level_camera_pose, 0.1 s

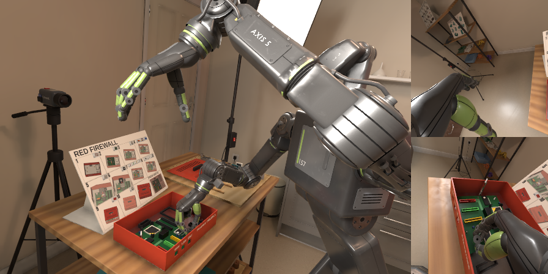R 3 534 768, 17 97 -18, -94 10 -31, 8, tips 8 36 123, 24 60 125, 7 58 125, -9 40 60, -21 39 54. L -85 90 478, 0 100 0, 97 0 24, 96, tips 15 12 123, 21 -106 124, 4 -106 125, -13 -107 122, -28 -104 102. Base. Camera 568, 3 25 97, 99 -11 0
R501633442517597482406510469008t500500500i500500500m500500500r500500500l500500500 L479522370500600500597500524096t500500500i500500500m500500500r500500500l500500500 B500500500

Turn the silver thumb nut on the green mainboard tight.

R501633442507597477401510510000t512521492i497487494m499489495r499501498l500501498 L479523370500600500597500524096
